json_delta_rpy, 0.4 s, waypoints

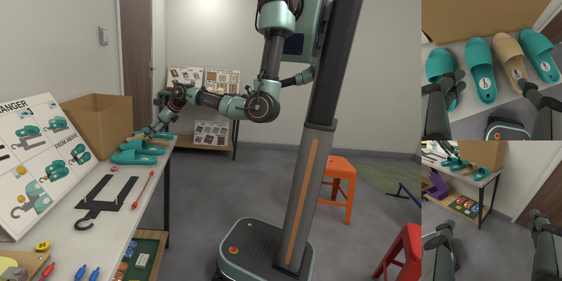R 396 -278 143, 57 66 -49, 81 -56 20, 126, tips 0 -75 146, 12 74 147, -12 74 147. L 506 295 97, 59 4 -81, 15 -99 6, 92, tips 0 55 146, 12 -54 147, -12 -54 147. Base. Camera -167 1046 430, 44 -83 -34, -87 -49 7

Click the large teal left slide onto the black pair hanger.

{"right": {"position": {"x": 0.4, "y": 2.3, "z": 0.7}, "rotation": {"roll": -0.2, "pitch": 0.0, "yaw": 0.0}}, "left": {"position": {"x": 0.4, "y": 2.2, "z": -0.8}, "rotation": {"roll": -0.2, "pitch": 0.0, "yaw": -0.1}, "thumb": {"thumb_x": 0.0, "thumb_y": -0.1, "thumb_z": -0.1}, "index": {"index_x": 0.0, "index_y": -0.3, "index_z": 0.0}, "middle": {"middle_x": 0.0, "middle_y": -0.3, "middle_z": 0.0}}, "base": {"forward": 0.3, "left": -15.8, "turn_left": -1.6}}
